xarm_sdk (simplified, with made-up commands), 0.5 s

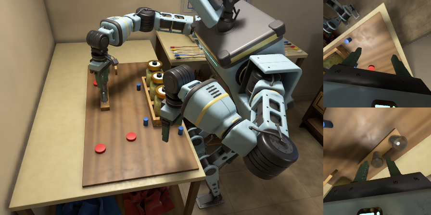R 631 -119 107, 1 1 -100, 52 86 1, 50. L 403 293 161, 0 1 -100, 70 72 1, 86. Base. Camera 595 833 735, -20 -74 -64, -97 22 5
right.set_servo_cartesian([631.4, -119.3, 106.6, 179.3, 0.2, 148.9])
right.set_gripper_position(384)
left.set_servo_cartesian([403.1, 293.0, 160.8, 179.7, -0.2, 135.8])
left.set_gripper_position(667)
base.move(0.0, 0.0, 0.0)

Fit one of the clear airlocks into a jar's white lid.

right.set_servo_cartesian([631.5, -118.9, 75.9, 179.3, 0.2, 148.9])
left.set_servo_cartesian([402.9, 293.0, 160.8, 179.7, -0.2, 135.8])
base.move(-0.1, 0.1, 0.0)
